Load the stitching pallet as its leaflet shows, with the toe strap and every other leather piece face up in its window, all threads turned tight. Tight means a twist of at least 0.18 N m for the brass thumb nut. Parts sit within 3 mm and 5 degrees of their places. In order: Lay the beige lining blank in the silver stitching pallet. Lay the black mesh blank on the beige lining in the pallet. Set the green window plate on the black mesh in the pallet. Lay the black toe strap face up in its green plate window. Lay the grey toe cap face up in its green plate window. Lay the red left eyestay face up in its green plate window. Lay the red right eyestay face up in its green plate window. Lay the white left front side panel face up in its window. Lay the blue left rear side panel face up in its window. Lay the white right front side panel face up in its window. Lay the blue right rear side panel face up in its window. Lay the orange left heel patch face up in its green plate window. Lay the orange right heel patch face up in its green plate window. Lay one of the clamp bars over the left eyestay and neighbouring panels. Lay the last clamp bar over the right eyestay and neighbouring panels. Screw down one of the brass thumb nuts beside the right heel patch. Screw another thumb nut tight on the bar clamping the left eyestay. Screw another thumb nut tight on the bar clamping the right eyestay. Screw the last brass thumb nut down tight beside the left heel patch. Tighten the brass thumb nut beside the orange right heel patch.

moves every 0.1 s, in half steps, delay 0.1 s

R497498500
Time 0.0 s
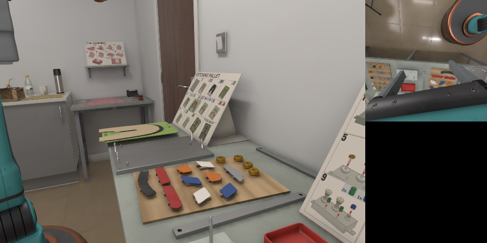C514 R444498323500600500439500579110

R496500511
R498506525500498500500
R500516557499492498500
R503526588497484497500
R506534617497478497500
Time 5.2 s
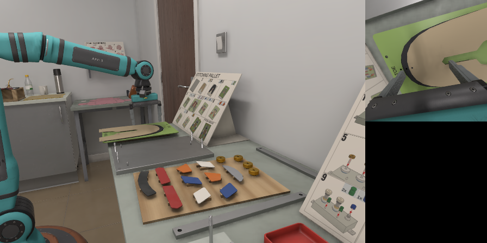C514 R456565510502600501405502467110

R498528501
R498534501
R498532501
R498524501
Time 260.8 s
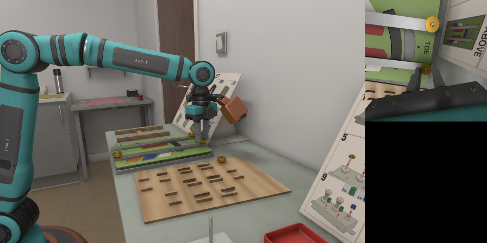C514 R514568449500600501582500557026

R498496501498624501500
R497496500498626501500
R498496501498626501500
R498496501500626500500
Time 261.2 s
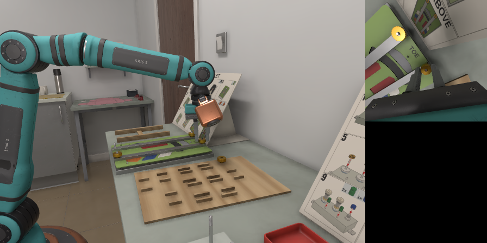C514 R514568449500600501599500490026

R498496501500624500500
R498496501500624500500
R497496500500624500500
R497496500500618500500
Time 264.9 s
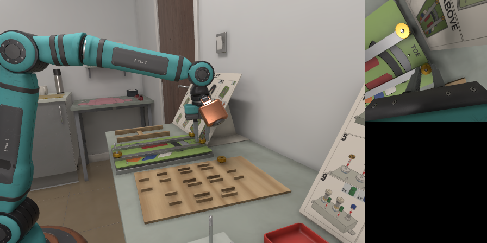C514 R514568449501600501600499499026

R497498500501646502500
R497498500501646502500
R497498500500638500500
R498498501500600500500
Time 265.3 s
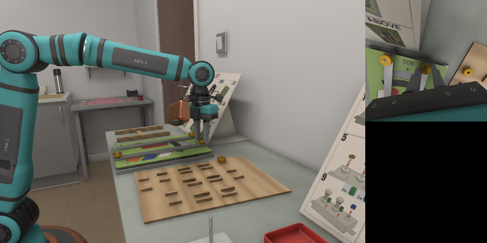C514 R514568449500600500567500425026

hold
hold
hold
hold
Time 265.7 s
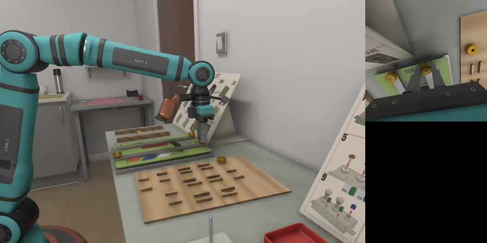C514 R514568449500600500529500404026

hold
R497498500500456500510
R497498500500410500506
R497496500500372500500
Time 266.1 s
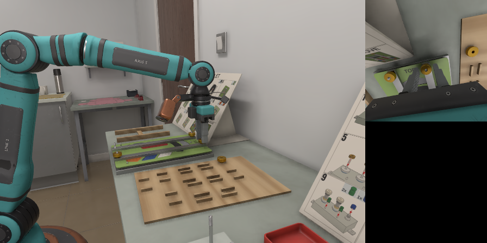C514 R514568449500600500539500408036

R497496500500360500500
R498496501500356500500
R498496501500356500500
R497496503502354499500
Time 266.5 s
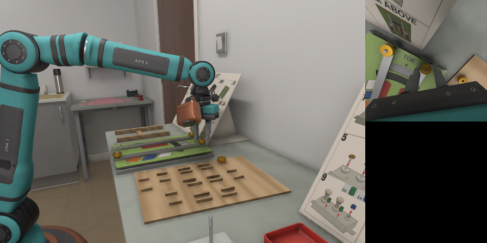C514 R514568449499600500593501463032

R496496501502354499500
R497496500502356499500
R497498500500356497500
R497498500500356497500
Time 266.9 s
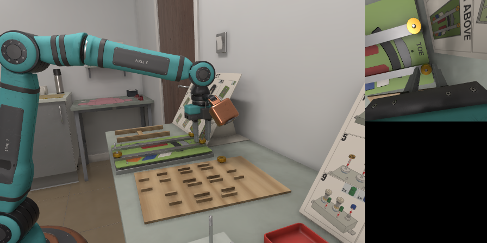C514 R514568449499600501590501543032

R497496500499362498500
R497496500500400500500
hold
hold
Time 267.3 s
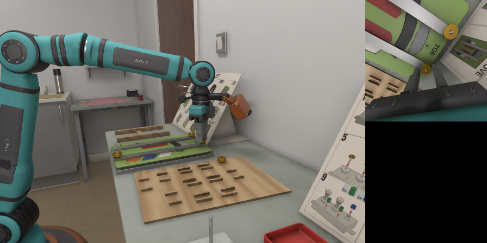C514 R514568449499600500541501591032

hold
hold
hold
R497496500500544500483
R497496500499588498500
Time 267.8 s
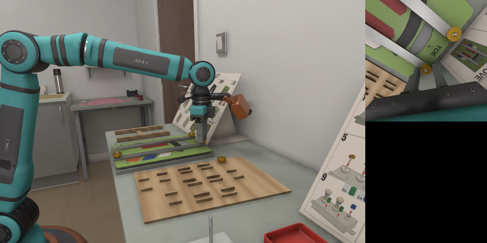C514 R514568449499600500537500593032

R497496500499622498500
R497496500499634498500
R497496500500638500500
R497496500500638500500
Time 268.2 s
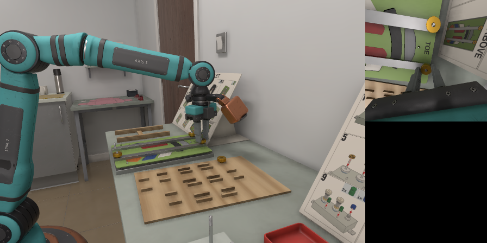C514 R514568449500600500581500558026

R497496500500638500500
R496496501498636501500
R496496501498628501500
R496498501501616502500
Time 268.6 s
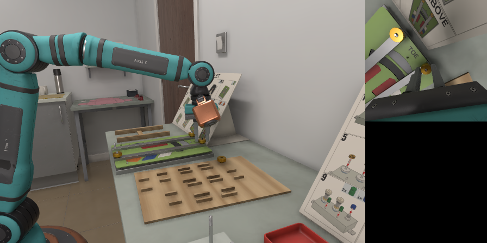C514 R514568449501600500599499485026

R497498500501598502500
R497498500501584502500
R498498501500576500500
R498498501500568500500
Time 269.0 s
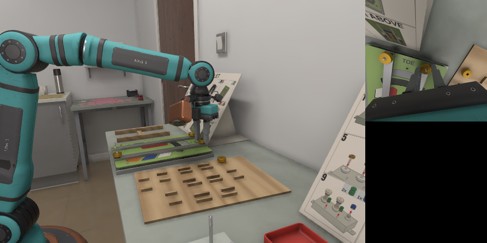C514 R514568449500600500573500432027

R497498500500548500500
hold
R497496500500512500500
hold
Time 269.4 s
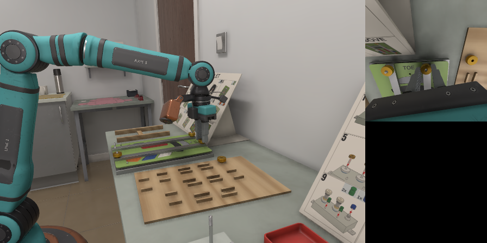C514 R514568449500600500550500413026

hold
hold
R498496501500524500500
R498496501500544500500
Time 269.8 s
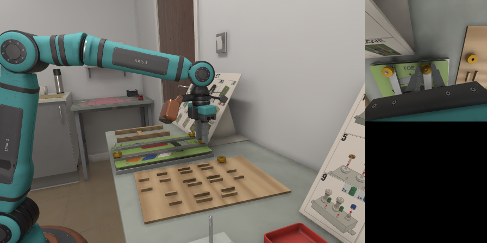C514 R514568449500600500548500412025

R497496500500542500500
hold
hold
R497496500500504500500
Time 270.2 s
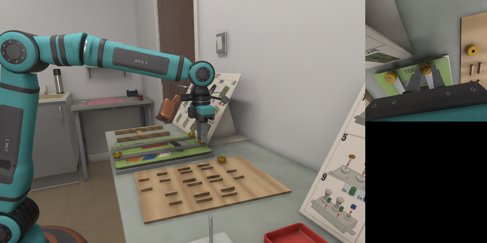C514 R514568449500600500530500405026

hold
hold
hold
R497496500500502500511
hold
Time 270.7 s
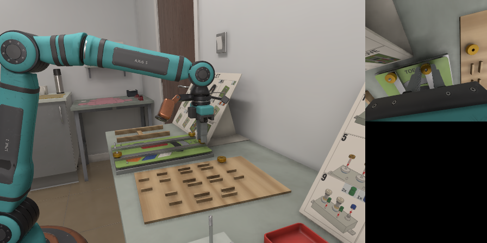C514 R514568449500600500529500404025

hold
R498498501
hold
hold
R497482500
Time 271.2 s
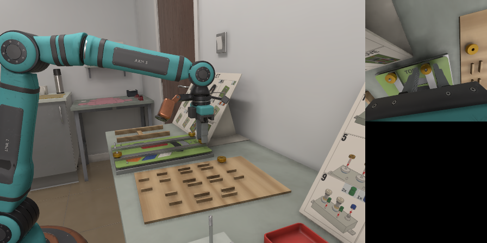C514 R514568449500600500528500404036

R499466498502492499500
R503452487502466499500
R508450475500434500500
R514460457499410498500
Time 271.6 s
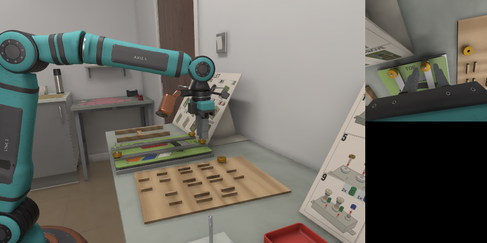C514 R514563448500600501537501407036

R521470447499398498500
R523480437500392500500
R526488434500390500500
R527494432499390498500
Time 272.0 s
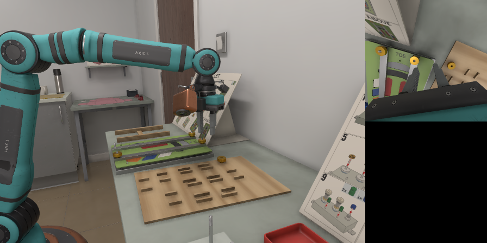C514 R518559440500600501582501443036

R527500432499392498500
R525506433499392498500
R525512436499392498500
R521526441499392498500
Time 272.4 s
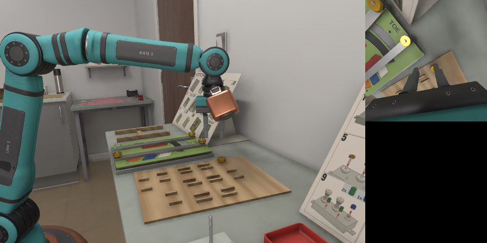C514 R523559428499600501600501501036

R518534452499398498500
R510538468500418500500
R504532483502442499500
R499520493502468499500
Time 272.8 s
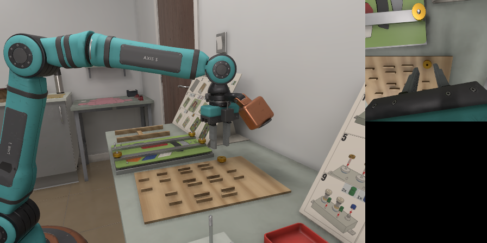C514 R526565421499600500585501553036

hold
R497500500499496498500
hold
hold
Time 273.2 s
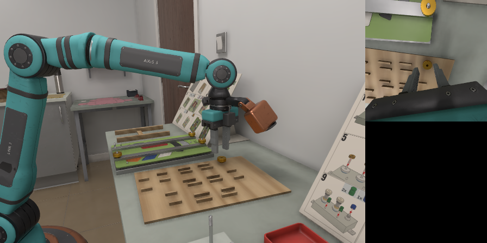C514 R526567420500600500579500561036

hold
R503512500
R504528499
R504536499
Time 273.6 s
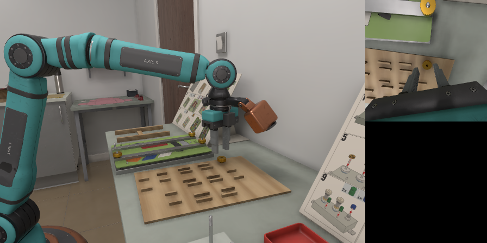C514 R526568420500600500580500561036

R500534500
R498522501
R498514501
hold
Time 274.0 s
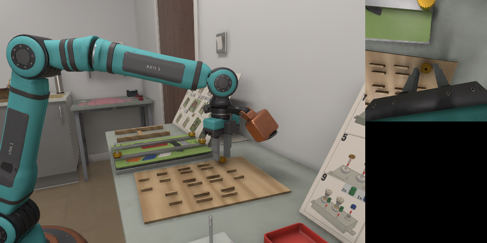C514 R527574420500600500580500561036

hold
hold
hold
R497496500500500500485
hold
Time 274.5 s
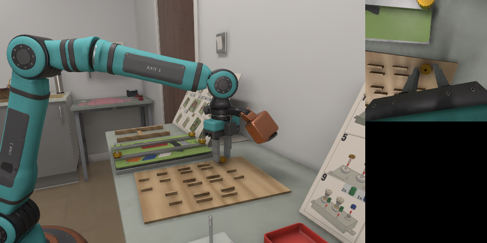C514 R527574420500600500580500561036

hold
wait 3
R496482501500496500500
R494466502500488500500
R481446505500460500500
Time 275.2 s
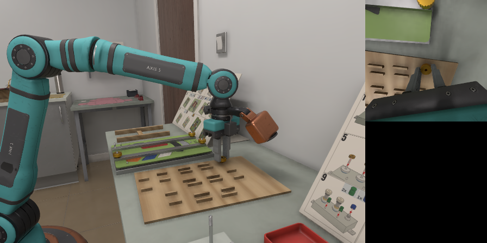C514 R527574420500600500579500561026

R466436509500430500500
R443440516500404500500
R426450520502392499500
R414464524502388499500
